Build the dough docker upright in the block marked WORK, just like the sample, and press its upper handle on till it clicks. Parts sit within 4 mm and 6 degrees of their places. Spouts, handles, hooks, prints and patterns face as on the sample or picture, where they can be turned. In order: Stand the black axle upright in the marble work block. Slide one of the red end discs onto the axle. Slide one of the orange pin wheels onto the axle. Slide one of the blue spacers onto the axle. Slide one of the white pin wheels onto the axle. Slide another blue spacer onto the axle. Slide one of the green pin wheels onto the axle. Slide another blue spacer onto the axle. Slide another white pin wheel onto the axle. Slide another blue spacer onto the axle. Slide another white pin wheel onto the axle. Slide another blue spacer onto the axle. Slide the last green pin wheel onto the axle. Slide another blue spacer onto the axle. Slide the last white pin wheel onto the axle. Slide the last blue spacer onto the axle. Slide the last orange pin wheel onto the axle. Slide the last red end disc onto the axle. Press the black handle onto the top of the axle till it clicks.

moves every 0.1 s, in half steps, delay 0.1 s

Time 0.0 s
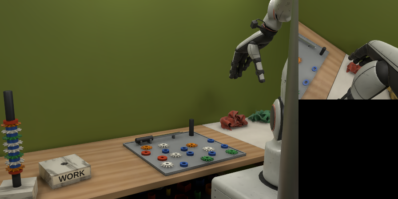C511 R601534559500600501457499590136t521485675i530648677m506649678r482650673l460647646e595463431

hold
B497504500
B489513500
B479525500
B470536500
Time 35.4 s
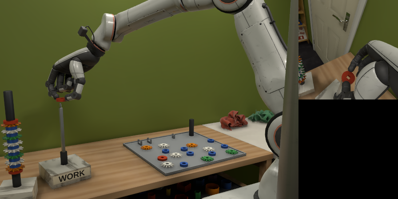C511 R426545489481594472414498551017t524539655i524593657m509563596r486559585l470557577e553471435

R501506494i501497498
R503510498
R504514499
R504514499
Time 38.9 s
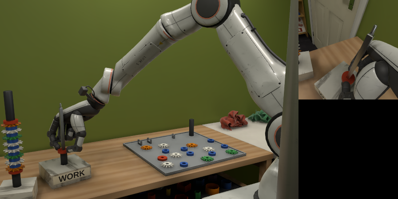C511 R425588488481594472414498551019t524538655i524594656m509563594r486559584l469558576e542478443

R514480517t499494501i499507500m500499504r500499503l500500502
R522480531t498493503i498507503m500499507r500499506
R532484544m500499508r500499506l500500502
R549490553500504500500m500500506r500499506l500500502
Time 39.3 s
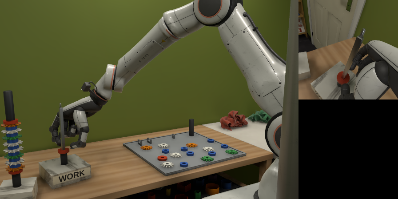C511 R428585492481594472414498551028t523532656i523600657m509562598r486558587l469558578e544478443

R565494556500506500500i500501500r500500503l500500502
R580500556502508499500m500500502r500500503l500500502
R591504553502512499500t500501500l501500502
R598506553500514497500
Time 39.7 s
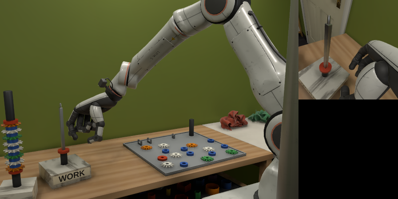C511 R438584503480594473416498554031t522530658i523603659m509562604r486557592l468558580e550476446

R598508550500514497500l501499501
R597508548502516496500l500499501
R598508547502518496500l500499501
R601508547502518496500l500499501
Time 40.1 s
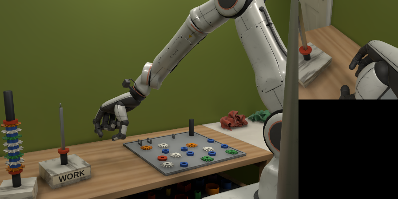C511 R462586516478595476423498564031t522530658i523603659m509562605r486557594l469557582e558472446

R597510546502518496500l501499501
R597508546502518496500l501499501
R600508546502520496500l501499501
R601508547502520496500
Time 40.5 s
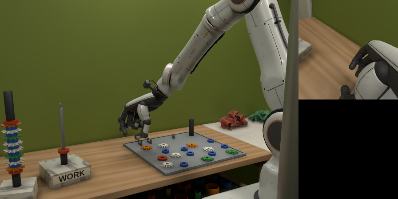C511 R483588527476595480433498574031t522530658i523603659m509562605r486557594l470556584e566470445

R597510546501518494500
R597512546501518494500
R597510546502518496500
R598510547502518496500
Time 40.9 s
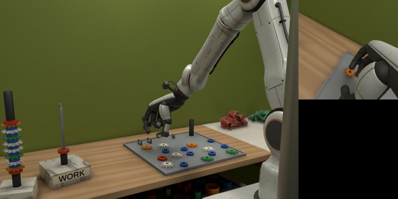C511 R502590536476596484443499582031t522530658i523603659m509562605r486557594l470555584e572469445

R596512547502516496500
R596516547502516496500
R594518545500514497500
R586526541500512497500
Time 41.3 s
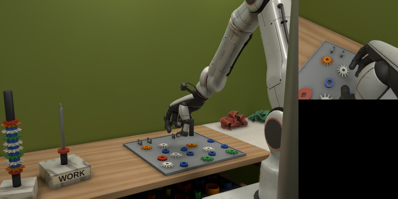C511 R526594548475596489456499590031t522530658i523603659m509562605r486557594l470555584e577470449

R574532536502508496500
R555542525503506498500
R532546515502504499500
R515544506
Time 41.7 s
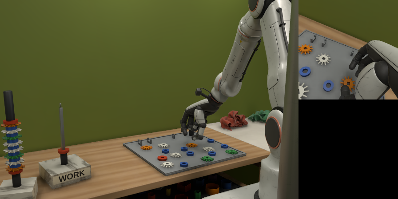C511 R542601556475596490462499592031t522530658i523603659m509562605r486557594l470555584e581473456

R503532500
R500516497
R500504497
hold
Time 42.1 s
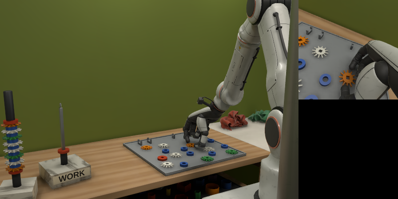C511 R544608557476597490462500593031t522530658i523603659m509562605r486557594l470555584e581476461

hold
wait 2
R498498497
hold
hold
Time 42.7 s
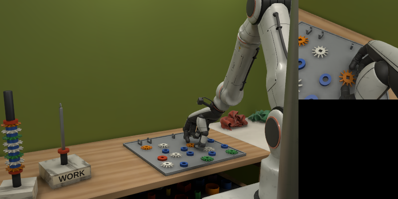C511 R544608557476597491463500593031t522530658i523603659m509562605r486557594l470555584e581476461

hold
R500506500t501505497i501495497
R500512500
R502510499i501496498
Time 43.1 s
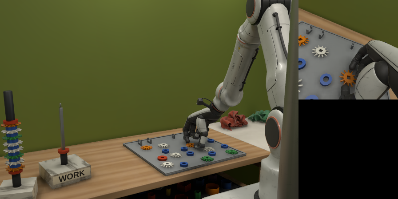C511 R544609557476597491463500593026t523533656i523600657m509562605r486557594l470555584e581476461

Ri500495500
R500502497t499497502i500500501
Rt499499501i500499499r499500499
Rt499502501i500497499m500500496r499500496l500501497
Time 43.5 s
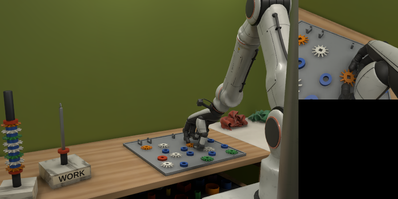C511 R544610558476597491463499593024t524534655i524597657m509562605r486557594l470555584e581476462

Rt500504500i501495498l501500496
R500494497m500500495r500500496l501501496
R500484497t500506498i501493499m500500495r500500496l501501496
R500470500t501505498i501494499r500501496
